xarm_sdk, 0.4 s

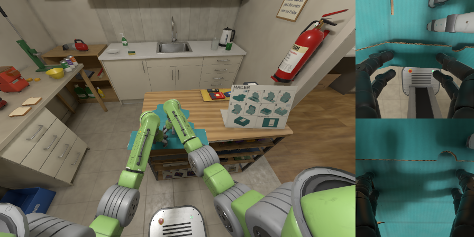R 572 -25 875, 1 0 -100, 2 100 0, 126, tips 17 -75 147, 18 75 146, -18 74 146, -18 -74 147. L 490 80 903, 13 -1 -99, -2 -100 0, 68, tips 17 41 146, 18 -42 146, -18 -42 147, -18 41 147. Base. Head -6 48. Camera 102 -7 1551, 67 -7 -74, -10 -99 0
right.set_servo_cartesian([571.7, -24.9, 874.6, -179.8, 0.8, 178.9])
right.set_gripper_position(850)
right.move_thumb(17.1, -74.5, 146.9)
right.move_index(18.4, 74.6, 146.0)
right.move_middle(-18.4, 74.2, 146.5)
right.move_ring(-18.4, -74.0, 146.5)
left.set_servo_cartesian([489.7, 80.3, 903.2, 179.9, -7.2, -1.4])
left.set_gripper_position(456)
left.move_thumb(17.2, 41.4, 145.8)
left.move_index(18.4, -42.2, 145.9)
left.move_middle(-18.4, -42.2, 146.9)
left.move_ring(-18.4, 41.4, 146.8)
base.move(0.0, 0.0, 0.0)
head.move(-5.7, 48.2)

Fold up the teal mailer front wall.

right.set_servo_cartesian([570.8, -24.9, 862.8, -180.2, -0.1, 179.2])
right.set_gripper_position(796)
right.move_thumb(18.4, -68.4, 149.3)
right.move_index(18.4, 70.2, 147.8)
right.move_middle(-18.4, 72.0, 147.5)
right.move_ring(-18.4, -70.5, 147.8)
left.set_servo_cartesian([452.7, 84.4, 923.6, 179.0, -10.0, -0.6])
left.set_gripper_position(465)
left.move_thumb(20.2, 43.4, 146.8)
left.move_index(18.4, -42.0, 146.4)
left.move_middle(-18.4, -42.0, 147.0)
left.move_ring(-18.4, 41.3, 146.9)
base.move(0.3, -0.1, 0.0)
head.move(-5.8, 48.2)
